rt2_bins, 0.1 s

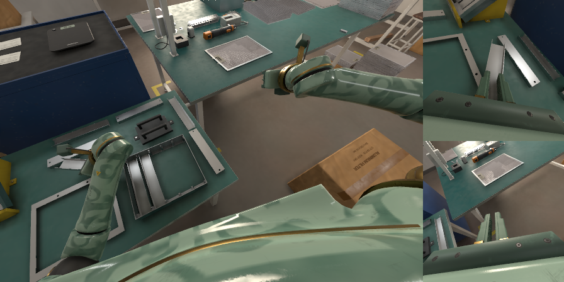R 524 -343 229, 80 -14 -58, -17 -99 0, 9. L 463 322 78, 28 73 -63, 93 -37 -1, 17. Base. Head -17 59. Camera 148 -20 565, 49 -15 -86, -30 -95 0

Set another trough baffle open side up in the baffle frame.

0 128 128 128 128 128 128 233 124 116 128 127 127 115 209 128 128 128 128 128
